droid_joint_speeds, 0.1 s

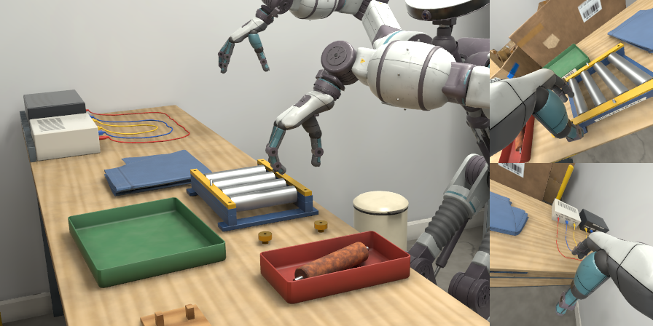R joints 98 135 -47 128 91 -69 51, 361 -651 236, 0 0 -100, 71 -70 0, 119, tips 21 -14 152, 30 130 154, 6 130 155. L joints 133 37 -86 111 66 -78 60, 752 14 123, 1 3 -100, -96 27 0, 76, tips 22 -8 154, 34 -105 155, 9 -103 155. Torso joints 290. Base. Camera 1782 1116 575, -60 -75 -29, -77 63 -4

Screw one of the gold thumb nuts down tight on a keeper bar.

[-0.01, -0.01, -0.04, 0.02, -0.04, 0.02, 0.03, 0.00, 0.000, 0.000, 0.000, 0.000, 0.000, 0.000, 0.000, 0.000, 0.000, -0.04, 0.26, -0.04, -0.08, 0.05, 0.18, -0.31, 0.51, 0.000, -0.030, 0.000, 0.000, 0.034, 0.000, 0.000, 0.034, 0.000, 0.022, 0.000, 0.000, 0.00]
